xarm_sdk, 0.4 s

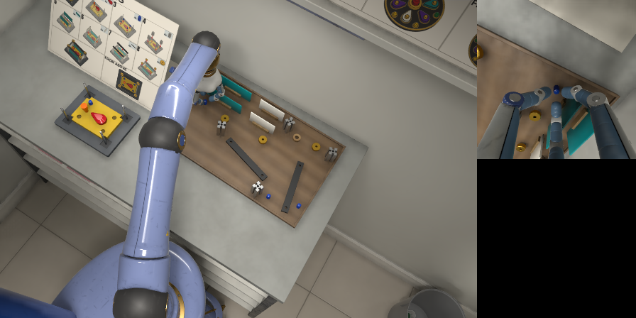R 655 235 895, 1 0 -100, 100 -9 1, 20, tips 0 -18 146, 15 9 147, -16 9 146. Base. Camera 46 -154 2079, 38 15 -91, 52 -85 7
arm.set_servo_cartesian([654.6, 234.8, 895.0, 179.6, -0.2, 84.6])
arm.set_gripper_position(120)
arm.move_thumb(0.0, -18.3, 146.4)
arm.move_index(15.4, 9.0, 146.5)
arm.move_middle(-15.5, 8.7, 146.5)
base.move(0.0, 0.0, 0.0)

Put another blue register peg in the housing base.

arm.set_servo_cartesian([654.0, 234.8, 877.2, 179.6, -0.2, 84.6])
arm.set_gripper_position(124)
arm.move_thumb(0.0, -18.7, 146.4)
arm.move_index(16.0, 9.2, 146.5)
arm.move_middle(-16.1, 8.9, 146.5)
base.move(0.1, 0.0, 0.0)
